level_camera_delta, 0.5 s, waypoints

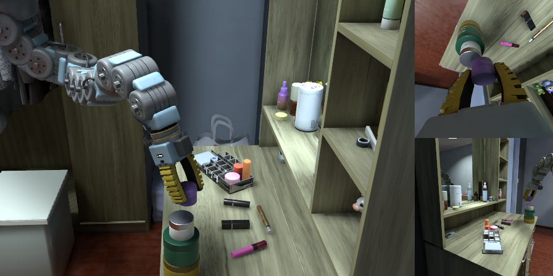R -33 555 834, 34 91 -22, 55 -1 83, 44. Base. Camera 761, 1 45 90, 100 -1 0

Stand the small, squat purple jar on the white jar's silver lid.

R488511476499501500490 B500500500
